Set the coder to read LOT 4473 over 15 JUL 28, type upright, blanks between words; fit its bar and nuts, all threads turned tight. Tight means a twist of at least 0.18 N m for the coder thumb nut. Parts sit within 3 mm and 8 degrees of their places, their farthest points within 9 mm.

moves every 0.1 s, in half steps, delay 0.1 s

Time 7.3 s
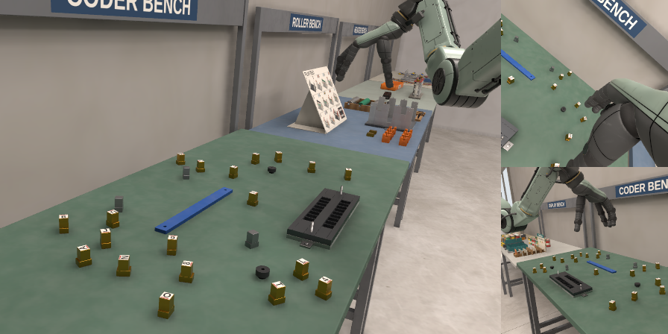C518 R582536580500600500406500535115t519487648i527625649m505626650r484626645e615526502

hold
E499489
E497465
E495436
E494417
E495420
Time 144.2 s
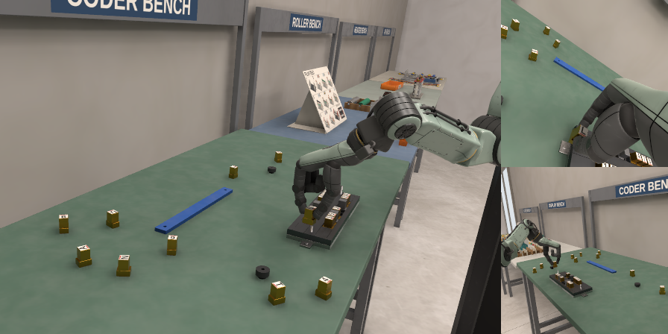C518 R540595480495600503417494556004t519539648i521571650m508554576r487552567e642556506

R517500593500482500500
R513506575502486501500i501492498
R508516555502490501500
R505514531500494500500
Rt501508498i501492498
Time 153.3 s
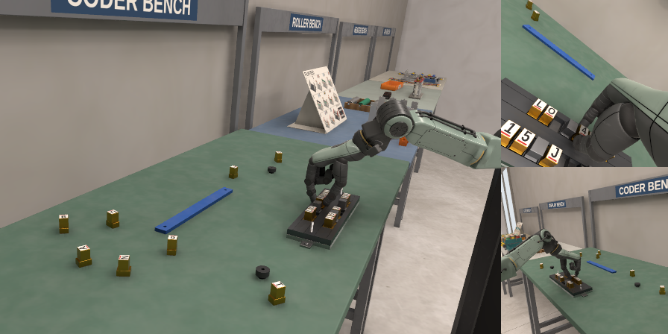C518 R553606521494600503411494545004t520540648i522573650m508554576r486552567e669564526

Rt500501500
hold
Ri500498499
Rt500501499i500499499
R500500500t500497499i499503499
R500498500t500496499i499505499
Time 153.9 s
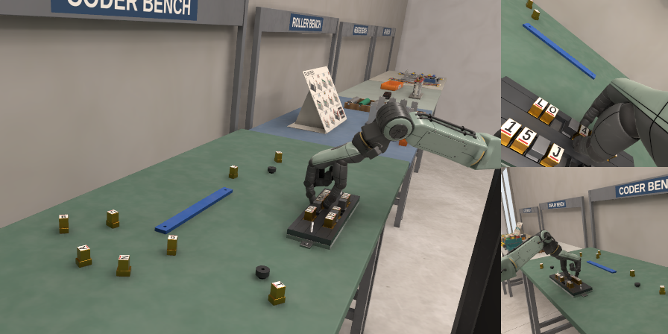C518 R553607521494600503411494545006t519538648i521574649m508554576r486552567e669564526

Rt500495499
R500496500t500496500i499502500m500500502r500498504
R500488500t500498501i500501501m500500507r500499506
R497480503t500499501i500501501m500499506r501499506
R486466512502490499500r501499507
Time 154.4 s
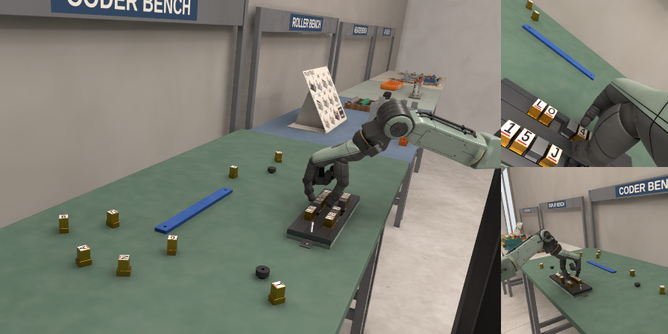C518 R553605521494600503411494545014t519533648i520579650m508553580r486551572e669564526

R471456527507480496500m500498505
R456468543514466496500m500499505r500498505
R443488556518456495500m500499505
R437498562522452496500m500500503
R436500564523452499500m500501502
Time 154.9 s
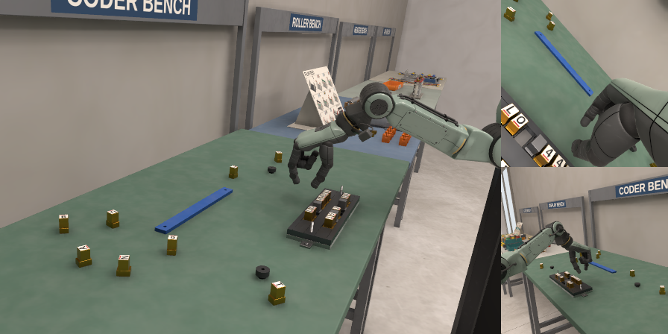C518 R542598532496599513402494516013t519533648i521580650m508551587r487548579e660563526

R439500563523452501500m500501502
R439500561520452502500
R442502560519454506500
R444502560519454508500
R446502559519456508500
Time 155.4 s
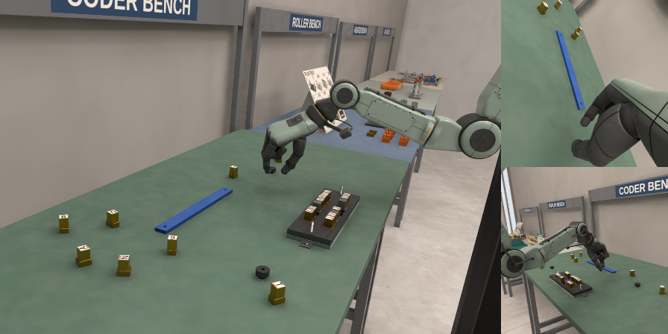C518 R524598550485594529405494470013t519533648i521580650m508552589r487548579e645559532

R447500557518456510500
R449502558517456512500
R451502556515458513500
R454502555513460512500
R454502555513462512500
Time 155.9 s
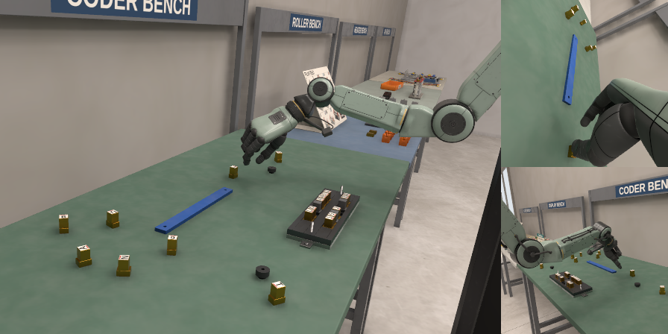C518 R509598566463587533426493433013t519533648i521580650m508552589r487548579e632553542

R454504553512462514500
R461512545509466513500
R470526535505474510500
R483528522505484506500
hold
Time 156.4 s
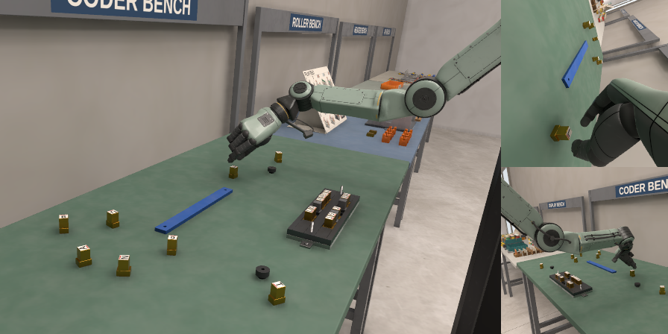C518 R498602578445579526450493414013t519533648i521580650m508552589r487548579e618541555

hold
hold
R501500498
R499510498t500503500i500498500
R499528496502500501500t500504500i500496500
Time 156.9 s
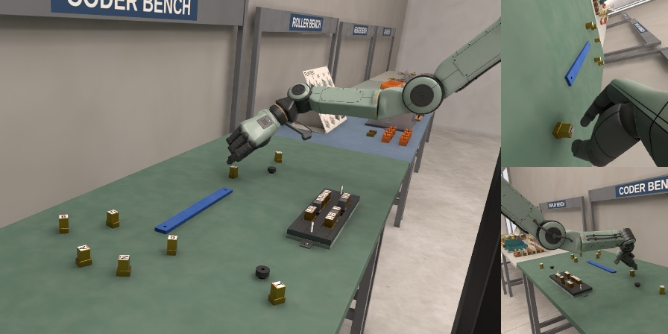C518 R497603579444579526451493413013t519533648i521579650m508552589r487548579e617540556

R501534496t500504500
R501526496t500503500i500496500
R501514498t500503500i500496500
R502506501t500501500i500499500
Rt501506498i501494498m500500498r500500499
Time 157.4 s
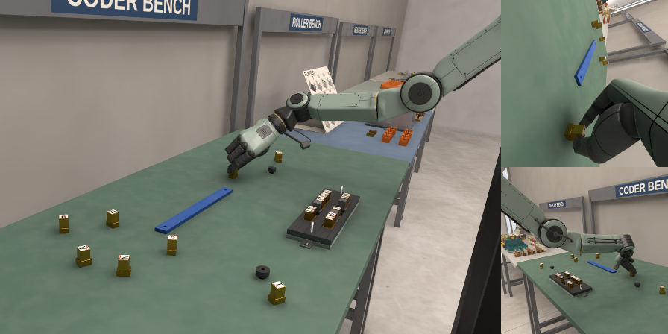C518 R497609578444579526451494413005t519538648i521574650m508552589r487548579e615539556

R500500500t501512496i502488496m500499496r500500496
Rt502515495i503485495
R500496500i502486496m500500496r500500496
R500486500m500500496r500500497
R500472500t501513496m500500496r500500497
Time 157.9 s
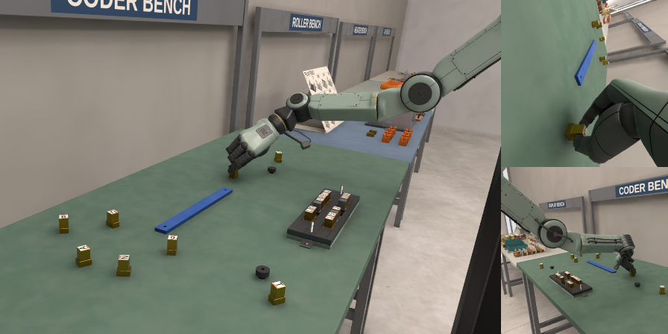C518 R497609578444579526451494413002t520541647i521572649m508552584r487548575e615539556

R503456497500502500500m500500496r500501497
R509440492500506500500m500500496r500501497
R519446481500512500500
R533470468500520500500m500501497r500501497
R541486460500526500500
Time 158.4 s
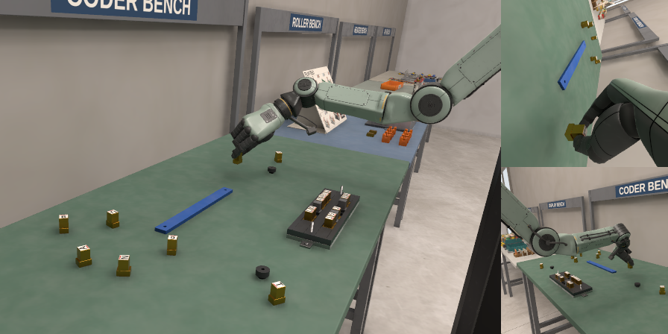C518 R501596575446579530445494417002t519540648i521572650m509552579r487549570e622545552

R543490457500528500500
R549494450499532502500m500501498r500502499
R557500444502536501500
R560502441502538501500
R557500442500538500500
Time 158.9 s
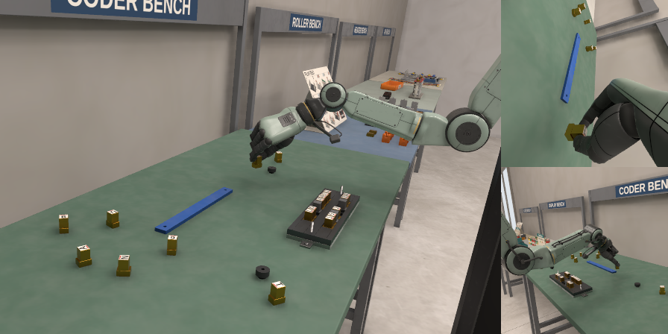C518 R515595562458579545422494437003t519540648i521572650m509554576r487552568e641557538

R556500446500536500500
R554500447500536500500
R556502446500536500500
R556500446500536500500
R559500443501540498500
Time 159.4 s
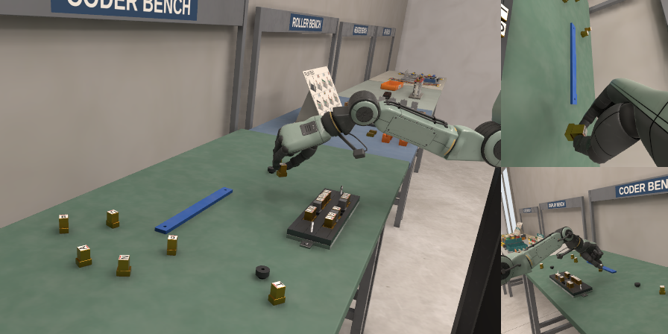C518 R532595548475579557406493468003t519540648i521572650m509554576r487552568e657563528

R562500440501542498500
R565500436500544500500
R570500434501548498500
R573500432501550498500
R567502437501546498500
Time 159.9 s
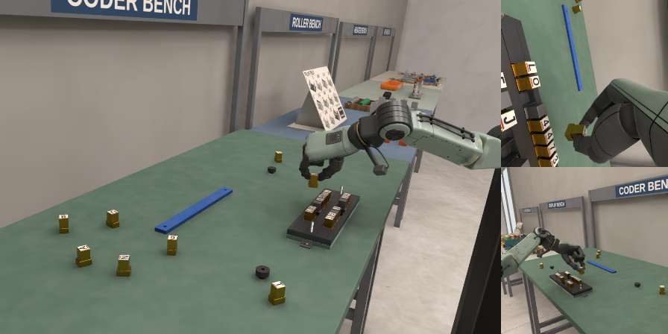C518 R551594531500579562401493509003t519540648i521572650m509554576r487552568e663563523

R559504445501540496500
R545510455499532496500
R533516468499524498500
R517514484499514496500
hold
